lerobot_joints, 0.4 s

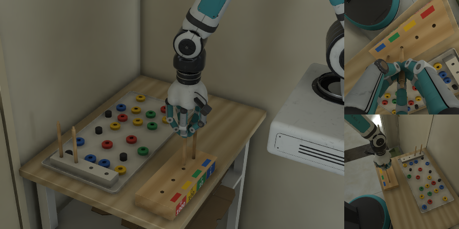R joints -14 20 136 0 24 16, 410 87 167, 0 0 -100, 100 -4 0, 3, tips 0 -10 146, 10 -3 146, 6 8 146, -5 8 147, -9 -3 146. Torso joints 765. Base. Camera -53 1099 915, 38 -76 -53, -89 -46 3
{"j1.pos": -13.8, "j2.pos": 19.9, "j3.pos": 135.7, "j4.pos": 0.0, "j5.pos": 24.4, "j6.pos": 16.2, "grip.pos": 2, "thumb_x.pos": 0.0, "thumb_y.pos": -9.7, "thumb_z.pos": 145.7, "index_x.pos": 9.6, "index_y.pos": -3.0, "index_z.pos": 146.4, "middle_x.pos": 5.9, "middle_y.pos": 7.8, "middle_z.pos": 145.9, "ring_x.pos": -5.1, "ring_y.pos": 7.6, "ring_z.pos": 146.8, "little_x.pos": -8.7, "little_y.pos": -2.8, "little_z.pos": 146.2, "t1.pos": 765.2, "forward.pos": 0.0, "left.pos": 0.0, "turn_left.pos": 0.0}

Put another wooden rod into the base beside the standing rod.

{"j1.pos": -13.9, "j2.pos": 21.9, "j3.pos": 135.5, "j4.pos": -0.1, "j5.pos": 22.7, "j6.pos": 16.4, "grip.pos": 17, "thumb_x.pos": 0.0, "thumb_y.pos": 14.9, "thumb_z.pos": 127.5, "index_x.pos": -24.3, "index_y.pos": 6.3, "index_z.pos": 117.4, "middle_x.pos": -13.7, "middle_y.pos": -19.2, "middle_z.pos": 117.9, "ring_x.pos": 15.7, "ring_y.pos": -21.4, "ring_z.pos": 116.0, "little_x.pos": 24.1, "little_y.pos": 8.2, "little_z.pos": 117.3, "t1.pos": 765.2, "forward.pos": -0.1, "left.pos": 0.1, "turn_left.pos": 0.0}
